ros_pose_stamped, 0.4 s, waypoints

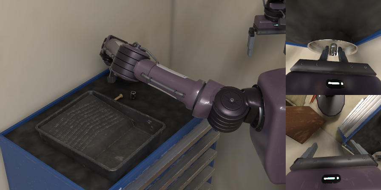R 375 17 1235, 0 0 -100, 0 100 0, 110. L 686 449 1000, 60 -32 -74, 47 88 0, 30. Camera -908 567 1998, 81 -9 -58, -10 -99 1
right_pose: {position: {x: 0.3753, y: 0.0169, z: 1.2350}, orientation: {x: 0.000, y: -1.000, z: 0.001, w: 0.001}}
right_gripper: {position: 0.1100}
left_pose: {position: {x: 0.6865, y: 0.4486, z: 1.0000}, orientation: {x: 0.227, y: 0.904, z: -0.089, w: 0.352}}
left_gripper: {position: 0.0302}

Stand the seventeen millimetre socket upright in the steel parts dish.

right_pose: {position: {x: 0.3754, y: 0.0170, z: 1.2349}, orientation: {x: 0.000, y: -1.000, z: 0.000, w: 0.000}}
left_pose: {position: {x: 0.6862, y: 0.4492, z: 0.9973}, orientation: {x: 0.227, y: 0.904, z: -0.089, w: 0.352}}
left_gripper: {position: 0.0004}
